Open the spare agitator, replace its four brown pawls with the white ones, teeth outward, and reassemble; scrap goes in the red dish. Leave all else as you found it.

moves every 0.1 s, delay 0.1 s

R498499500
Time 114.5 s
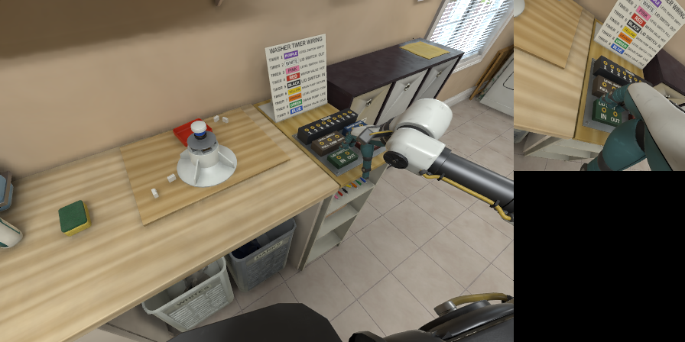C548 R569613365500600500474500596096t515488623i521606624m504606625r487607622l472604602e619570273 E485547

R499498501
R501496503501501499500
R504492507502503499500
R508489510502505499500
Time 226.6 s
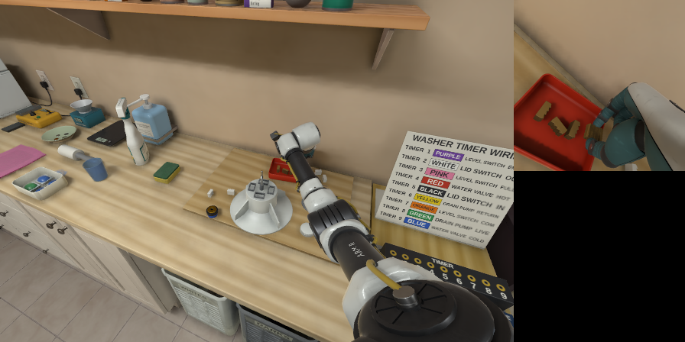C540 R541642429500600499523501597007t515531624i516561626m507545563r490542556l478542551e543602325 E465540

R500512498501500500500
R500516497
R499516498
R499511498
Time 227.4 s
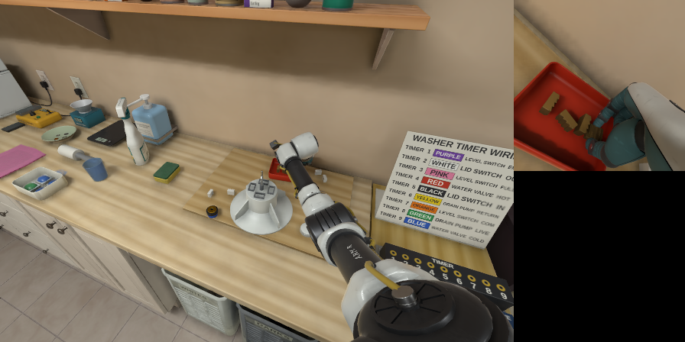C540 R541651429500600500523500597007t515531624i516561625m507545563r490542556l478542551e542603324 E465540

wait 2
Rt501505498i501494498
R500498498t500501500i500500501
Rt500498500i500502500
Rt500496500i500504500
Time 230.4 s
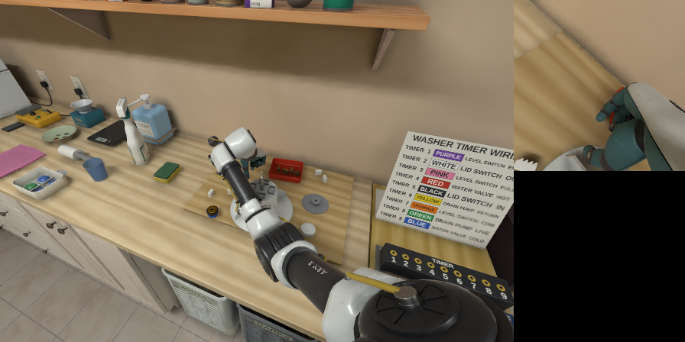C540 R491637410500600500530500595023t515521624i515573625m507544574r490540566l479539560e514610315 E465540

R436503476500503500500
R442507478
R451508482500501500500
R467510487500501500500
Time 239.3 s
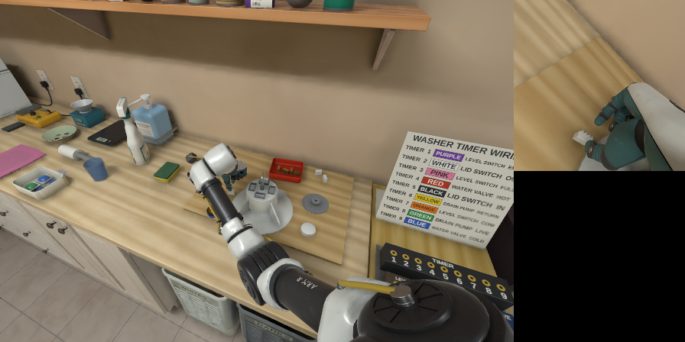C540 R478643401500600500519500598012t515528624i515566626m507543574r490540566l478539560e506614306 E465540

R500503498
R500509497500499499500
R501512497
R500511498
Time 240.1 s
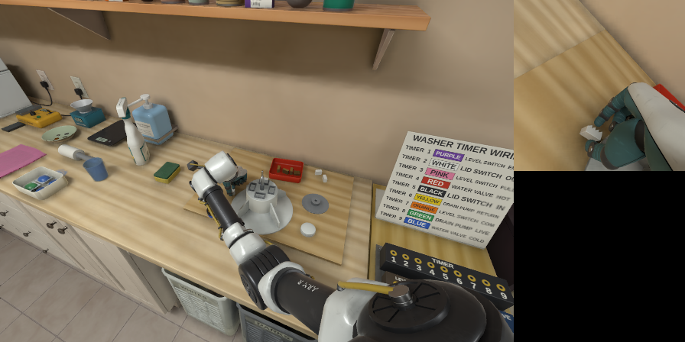C540 R478650401500600500518500598007t515531624i515562626m507543574r490540566l478539560e507616305 E465540

Rt500504500i501493500
Rt500504500i501494500
Rt500501500i500497499
R500499499t501505498i501494497m500500499r500500499l501500499
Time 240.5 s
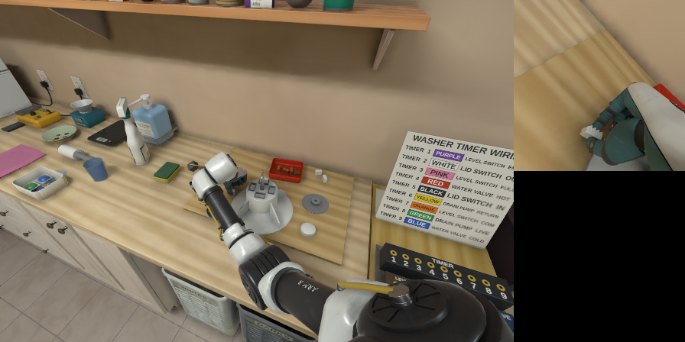C540 R478650401500600500518500598003t515533625i516558626m507543574r490540566l478539560e507616305 E465540

Rt501510497i502490496m500500497r500500497l501500497
R499495498t501512496i502489496
R498489498500498500500m500500497r500500497l501500497
R495485496500491500500m500500497r500500497
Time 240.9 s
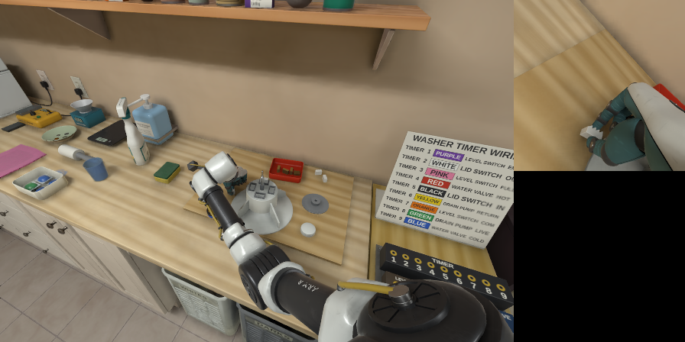C540 R478649401500600500517500598001t515534624i516557625m507544572r490540563l479539557e507616305 E465540

R490485494500480500500m500500497r500500497l500500498
R486489491500471500500m500500497r500500497l500500498
R484493490500465500500
R482496489500462500500i502489496m500500497r500501497l500501498
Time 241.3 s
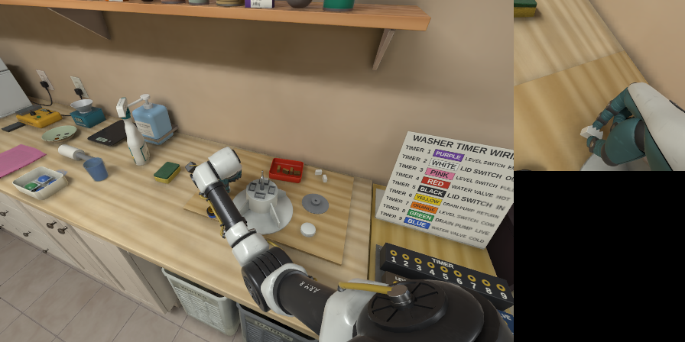C540 R473645398501600500479500598001t515534624i516557625m507544568r490540559l479539554e510617304 E465540

R482497489500462500500
R481497489500461500500m500500497l500501498
R481497489500461500500
R481497489500461501500t502511497m500501498r499501499l500501499
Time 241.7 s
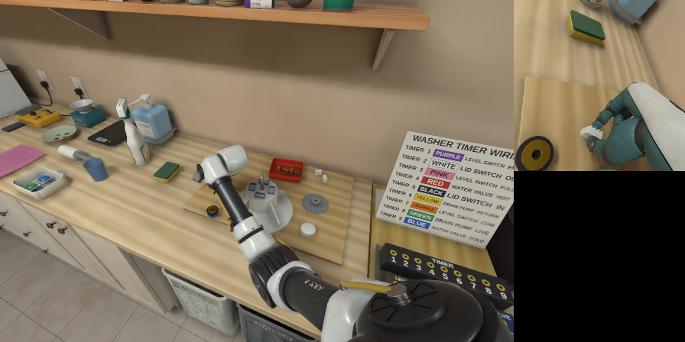C540 R466644394501600500436500577001t515534624i517557625m507544565r490541557l479541552e512617306 E465540

R482497489500461501500
R482497489499461500500
R482497489499461500500r500502499
R482498489500462500500
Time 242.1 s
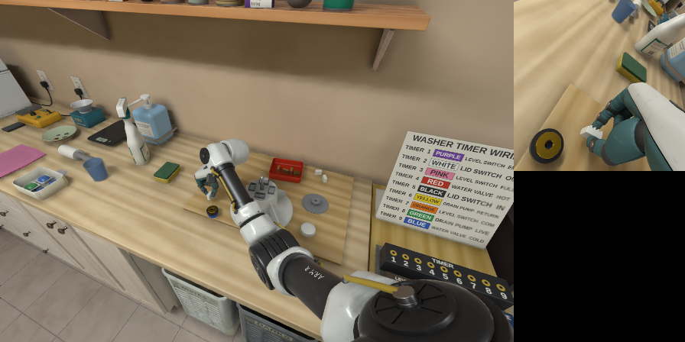C540 R457644390501600500403501525002t515534624i517557625m507545563r490542556l478542551e511609314 E465540

R483501489500464500500
R486504491500471500500
R490509493500480500500
R495512495500489500500
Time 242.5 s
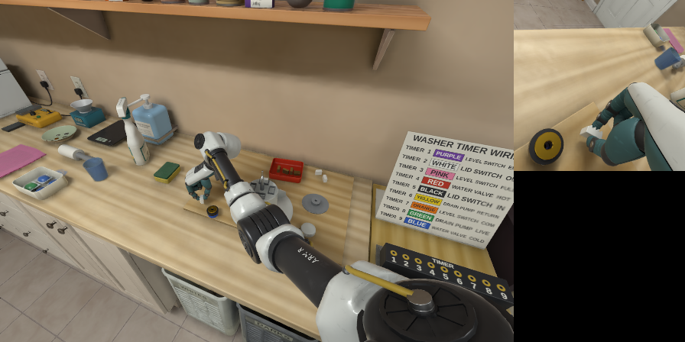C540 R452646387501600500401501486002t515534624i517557625m507545563r490543556l478542551e506600319 E465540

R498511497
R500506499
R500502499
hold
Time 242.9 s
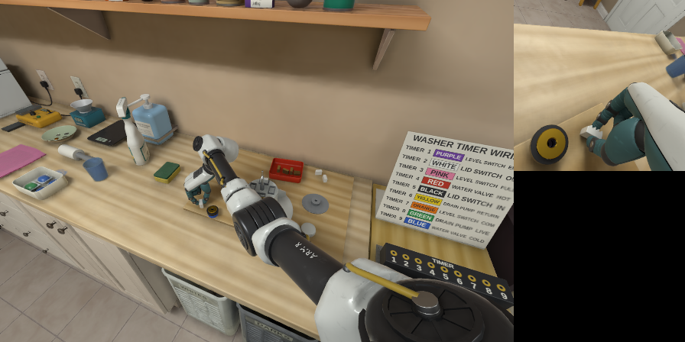C540 R451650386500600500402500480002t515534624i517557625m507545563r490543556l478542551e503596321 E465540

hold
R500498498t501506498i500494498
Rt500501500i500500501
R500497498t500498500i500502500
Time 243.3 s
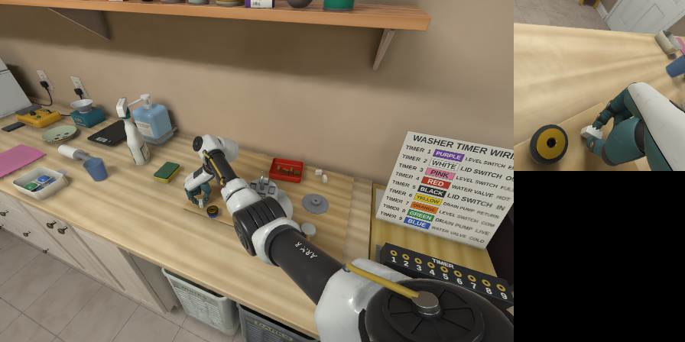C540 R451650386501600500402501480003t515534624i516557626m507545563r490543556l478542551e503596321 E465540

Rt500496500i500504499
Rt500494500i499507499m500500502r500499502l500499501
Rm500499505r500497503l500499504
Rt500499500m500499503r500498506l500499503
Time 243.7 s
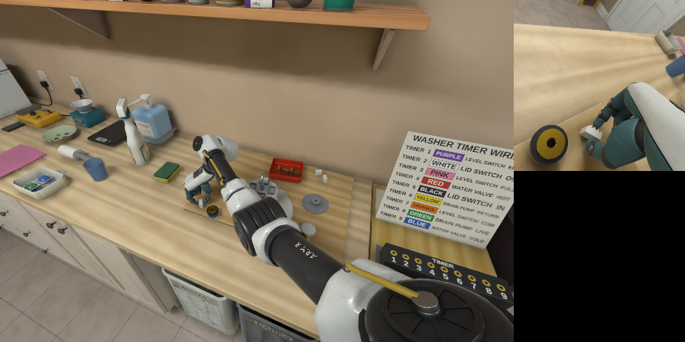C540 R451650386501600500402501480011t515529624i516563625m507545564r490542557l478541552e503596321 E465540

R500494498t500493500i499508500m500499506r500499504l501499505
R500488498m499500505l501499504
R500484498502504500500m499500505r500500502l501499504
R500485498504512501500r500500502l500500502
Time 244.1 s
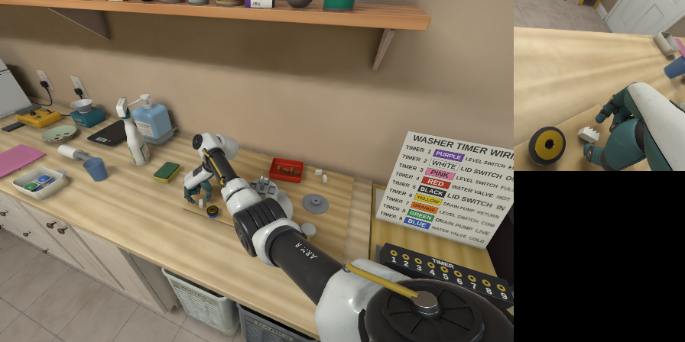C540 R451647386501600500402501481020t515522624i515572625m506544571r490540562l479539558e504597321 E465540

R499488496507523501500m500500502r500500502
R499489496510532500500r500500502l500500501
R499491495512537498500m500500501r500500502
R498492496512539497500r500500502
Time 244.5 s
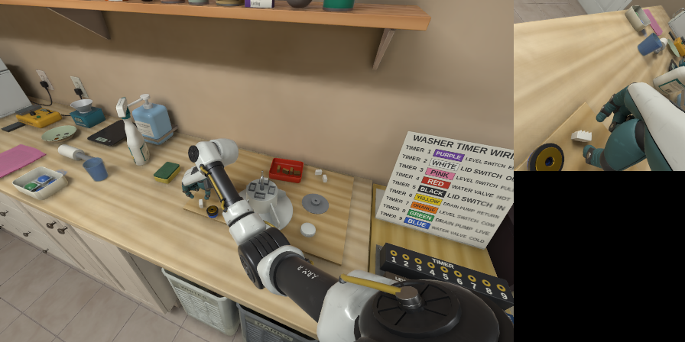C540 R451643386504599513403501523022t515521624i515573625m506543574r490540565l478539560e505613307 E465540

R497494497512540495500
R497495498511540493500
R497497498510540491500
R497498499509540489500
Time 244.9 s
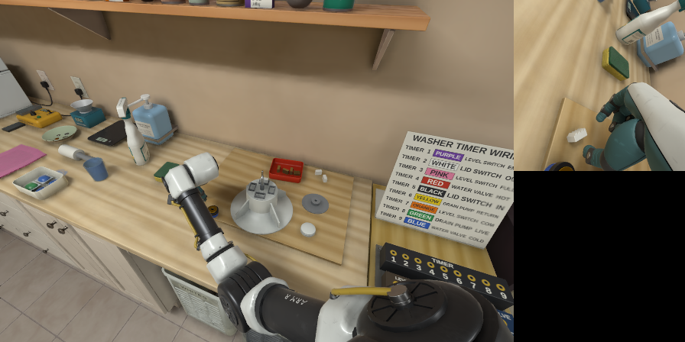C540 R452641386522595520431501572022t515521624i515573625m506543574r490540566l478539560e495616294 E465540

R496500500508538489500
R496503500506533490500
R497505500504526492500
R499505500502517494500
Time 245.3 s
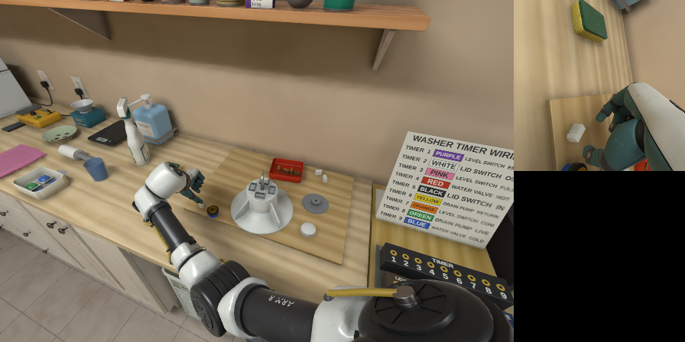C540 R451642386541590514468500595022t515521624i515573625m506543574r490540566l478539560e487611293 E465540

R499503500501509497500
hold
hold
hold
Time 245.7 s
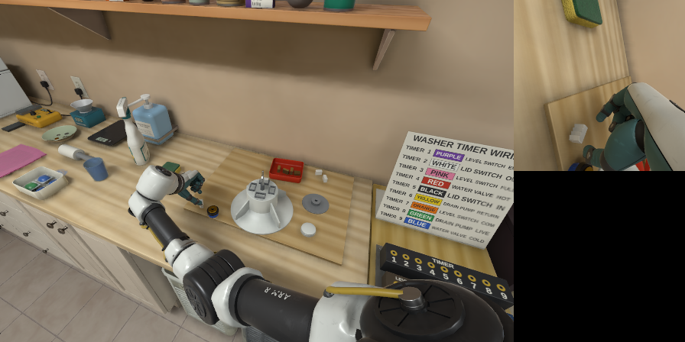C540 R451644386546588510480500598022t515521624i515573625m506543574r490540566l478539560e484606296 E465540

R500499498
R500500498
R500503498500499499500
R501507497500497499500
R501511497
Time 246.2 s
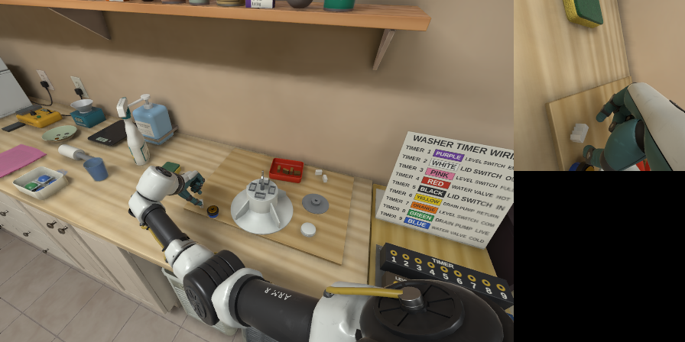C540 R451645386546588510479500598022t515521624i515573625m506543574r490540566l478539560e484607295 E465540

R501511498
R500508499
R500505499t500505500i500495500
R499502499
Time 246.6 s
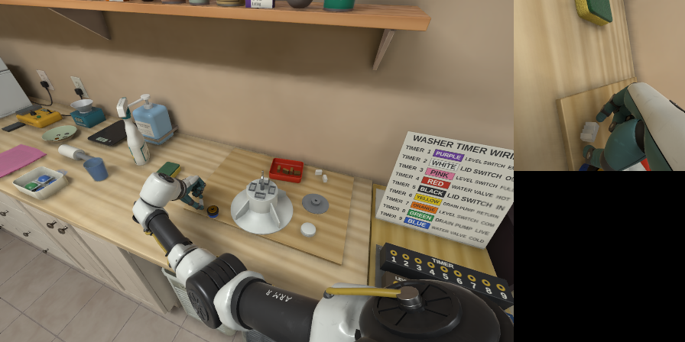C540 R452650386546588511477500597022t515521624i515573625m506543574r490540566l478539560e485607295 E465540

Ri500495500
R500499499t500504500i500495500
Ri500495500
Rt500504500i500495500
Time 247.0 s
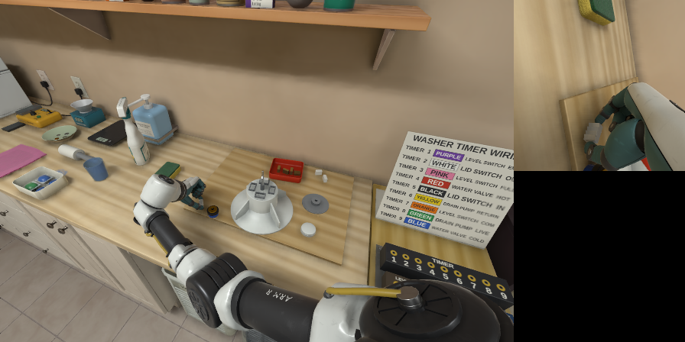C540 R452651386546588511477500597013t515527624i515567626m506543574r490540566l478539560e485607295 E465540

Rt500501499i500497499
Rt501505499i501494498m500500499r500500499l500500499
R501494498t501510498i502490497m500500497r500500497l501500497
R502487498t501512497i502490497
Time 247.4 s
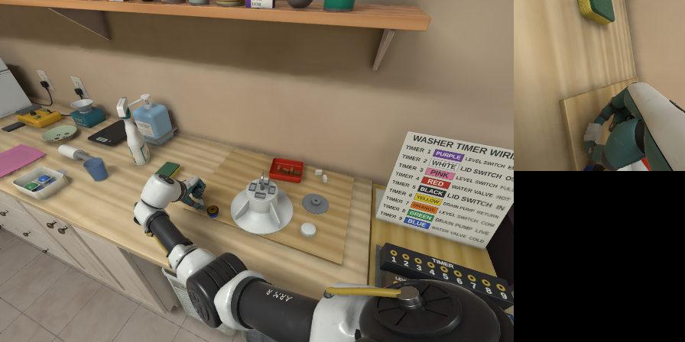C540 R452651386546588511477500597012t515527624i515564625m506543573r490540565l478539559e485607295 E465540

R511478498500503500500i501490497m500500497r500500497l501501497
R525471499500508500500i501489497m500500497r500500497
R538467499500512500500m500500497r500500497l500500498
R546467499500514500500m500500497r500500497l500500498
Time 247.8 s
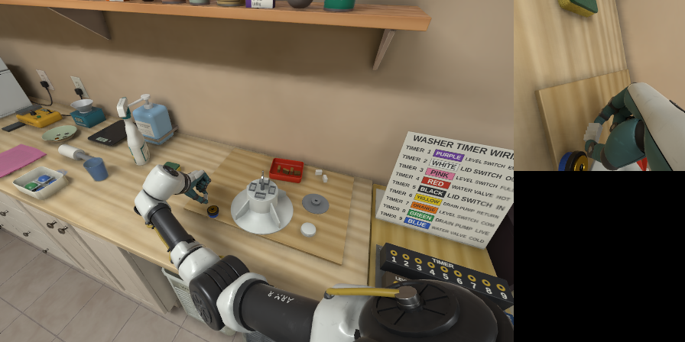C540 R459642386547588507484500599011t515528624i515564625m506543569r490540561l479540556e486609295 E465540

R550468499500515500500
R551468499500516500500m500500497r500501497l500501498
R550469498500516499500
R548470498500515499500m500500497l500501498
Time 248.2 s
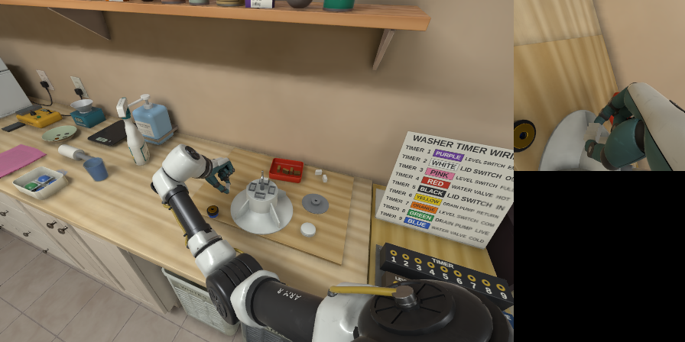C540 R479629385546589497506500600011t515528624i515564625m506544566r490541558l479541553e492612298 E465540

R543476499500513499500m500501498r500501498
R535486499500509499500
R523496498500505499500
R511503498m500501499r499502499l500501499
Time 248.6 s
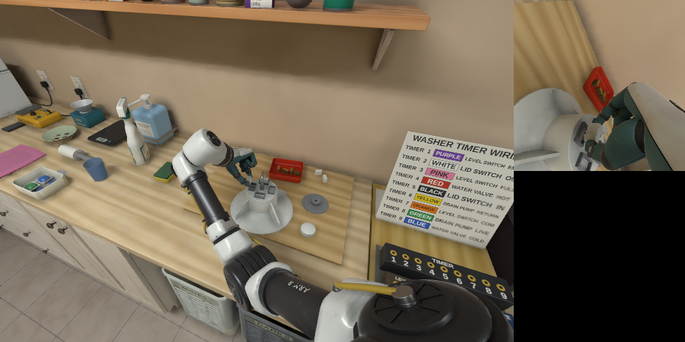C540 R496622385546588490522500598011t515528624i515564625m506544563r490542556l478541551e501614303 E465540

R502505498
hold
hold
R500498499
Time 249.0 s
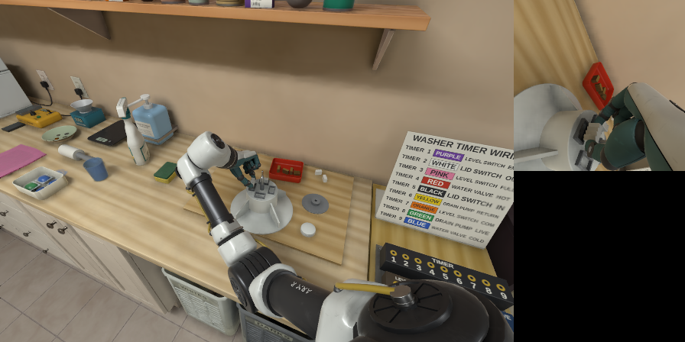C540 R497624385546588490522500598012t515528624i515564625m506545562r490543555l478542551e502615303 E465540

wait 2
R500499499500500501500
R500501500
R500502499
R500503499
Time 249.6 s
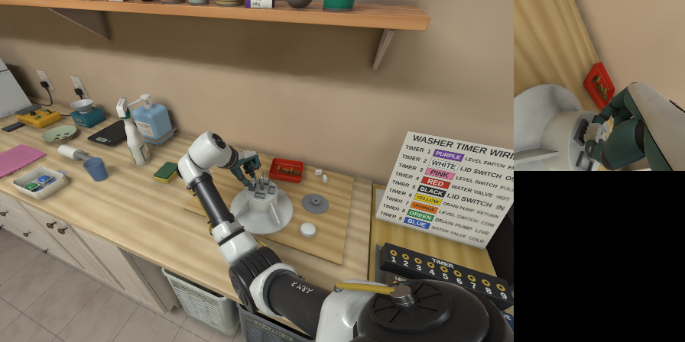C540 R497625385546588489522500598012t515528624i515564625m506545562r490543555l478542551e502615303 E465540

R500504498
R500504498
R500502498
R499500499
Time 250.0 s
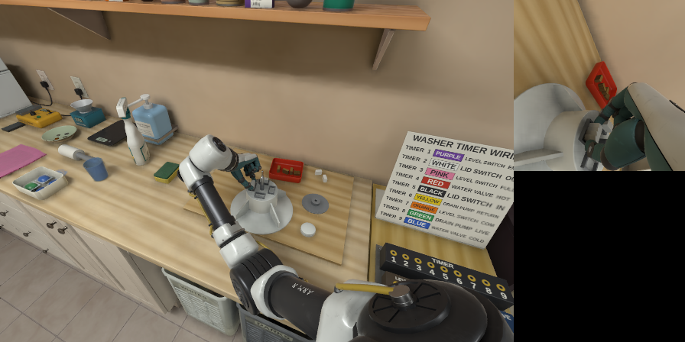C540 R497627385546588490522500598012t515528624i515564625m506545562r490543555l478542551e503616302 E465540

hold
hold
hold
Rt500505499i500494499
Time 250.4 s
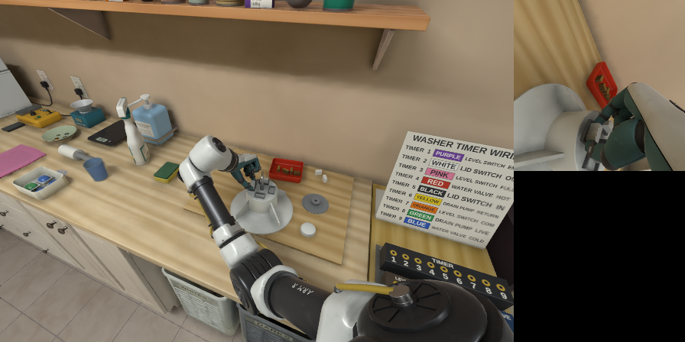C540 R497627385546588490522500598012t515528624i515564625m506545562r490543555l478542551e503615302 E465540

R500497498t501500500i500499500
Rt500498500i500502500
Rt500496500i500504500
Rt500496500i501505500
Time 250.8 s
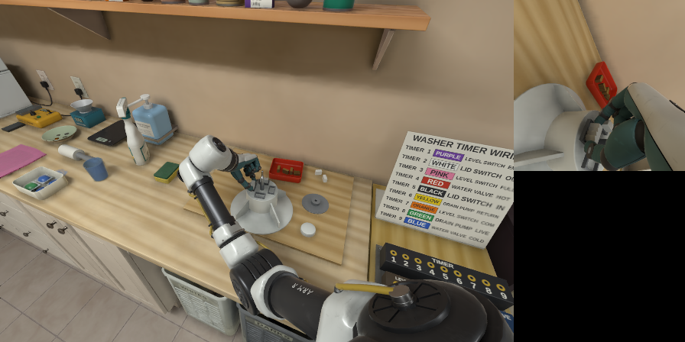C540 R497627385546588490522500598015t516526624i515566625m506545562r490543555l478542551e503615302 E465540

Rt500497500i500504500m500499502r500499501l500499501
Rt500498500m500499506r500499502l501497503
R500494499t500498500i500502500r500498506l501497504
R500487499i500502500m500500506r500499504l501499505
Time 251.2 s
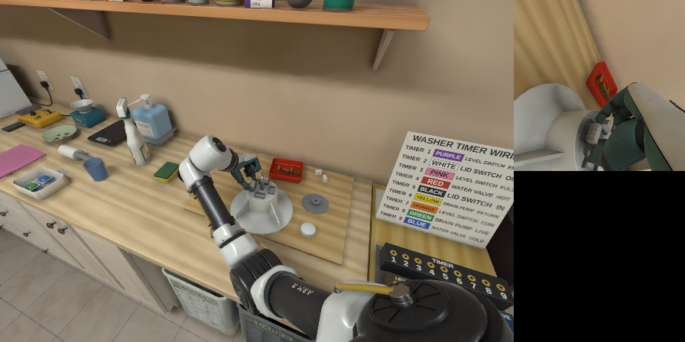C540 R497627385546588490522500598020t515523624i515571625m506544566r490542557l478540553e503615302 E465540

R502474500500502501500m500500506r500499507l500500503
R505460502501504503500t500499500m500499505l500500502
R512454506502509507500r500499503l500500502
R523459513504514511500r500500502
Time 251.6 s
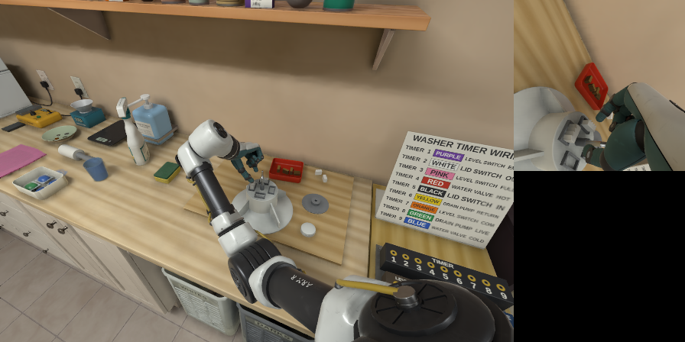C540 R499613387541591488528500596022t515521624i515573625m506543573r490540565l478539557e502610309 E465540

R534471519505518513500l501500502
R540487523506519514500
R543499524508520514500
R543506524509520514500
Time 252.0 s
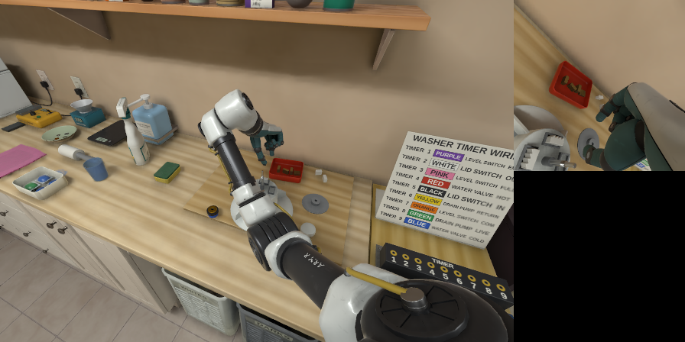C540 R514607396519598488553500585022t515521624i515573625m506543574r490541566l479539559e515604320 E465540

R542510524510520513500
R541512523511520512500
R540515522512520511500
R540516521513520510500
